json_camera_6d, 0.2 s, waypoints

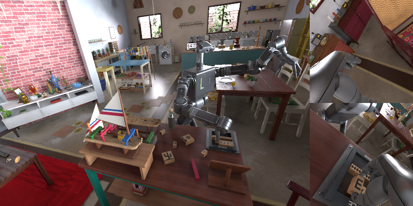R 431 238 1005, 10 87 48, 32 -48 81, 23, tips 15 20 124, 15 71 125, 7 45 63, -10 43 56, -22 42 51. L 910 -200 1015, 10 89 45, -56 -32 76, 96, tips 15 12 123, 21 -106 124, 4 -106 125, -13 -107 122, -28 -104 102. Base. Camera 1710, -10 -89 -45
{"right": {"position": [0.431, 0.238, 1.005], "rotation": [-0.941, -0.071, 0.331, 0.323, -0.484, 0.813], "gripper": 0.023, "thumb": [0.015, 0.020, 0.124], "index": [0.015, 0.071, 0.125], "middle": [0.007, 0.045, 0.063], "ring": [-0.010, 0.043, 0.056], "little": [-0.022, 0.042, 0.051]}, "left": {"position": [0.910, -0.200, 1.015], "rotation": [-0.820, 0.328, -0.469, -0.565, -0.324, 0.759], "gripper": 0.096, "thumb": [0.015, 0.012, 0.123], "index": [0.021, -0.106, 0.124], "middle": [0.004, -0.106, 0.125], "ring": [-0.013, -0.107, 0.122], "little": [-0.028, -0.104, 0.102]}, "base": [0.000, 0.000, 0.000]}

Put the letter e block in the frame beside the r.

{"right": {"position": [0.432, 0.243, 1.008], "rotation": [-0.940, -0.066, 0.335, 0.324, -0.487, 0.811], "gripper": 0.008, "thumb": [0.015, 0.028, 0.123], "index": [0.016, 0.063, 0.124], "middle": [0.007, 0.045, 0.063], "ring": [-0.010, 0.044, 0.055], "little": [-0.021, 0.041, 0.052]}, "left": {"position": [0.910, -0.200, 1.015], "rotation": [-0.820, 0.328, -0.469, -0.564, -0.325, 0.760], "gripper": 0.096, "thumb": [0.015, 0.012, 0.123], "index": [0.021, -0.106, 0.124], "middle": [0.004, -0.106, 0.125], "ring": [-0.013, -0.107, 0.122], "little": [-0.028, -0.104, 0.102]}, "base": [0.001, 0.000, 0.000]}
